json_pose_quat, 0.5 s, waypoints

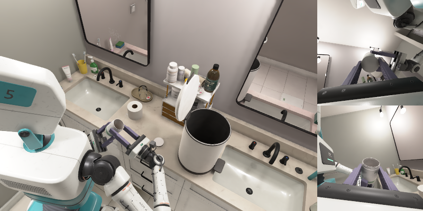R 308 -181 295, 41 87 27, 89 -30 -35, 60. L 306 -153 266, 10 -61 79, -76 -56 -33, 63. Camera -239 -463 1104, 67 10 -73, 19 -98 4
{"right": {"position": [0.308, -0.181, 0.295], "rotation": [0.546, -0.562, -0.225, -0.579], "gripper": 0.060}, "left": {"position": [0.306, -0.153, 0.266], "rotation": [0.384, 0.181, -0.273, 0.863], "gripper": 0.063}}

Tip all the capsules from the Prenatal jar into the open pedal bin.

{"right": {"position": [0.308, -0.182, 0.295], "rotation": [0.545, -0.562, -0.225, -0.580], "gripper": 0.050}, "left": {"position": [0.305, -0.144, 0.255], "rotation": [0.384, 0.180, -0.272, 0.864], "gripper": 0.082}}
